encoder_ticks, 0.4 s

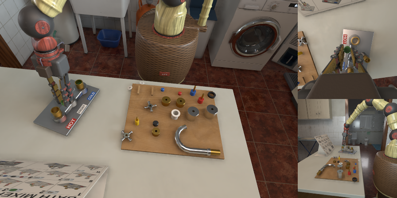R joints 40 22 26 81 8 43 -35, 559 -403 134, 16 -1 -99, -17 -99 -1, 23. Torso joints 205. Camera 952 -96 686, -60 1 -80, -5 100 5
2498,2294,2349,2974,2137,2535,1649,23,205

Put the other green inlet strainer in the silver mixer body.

2516,2348,2329,2909,2147,2548,1643,16,205
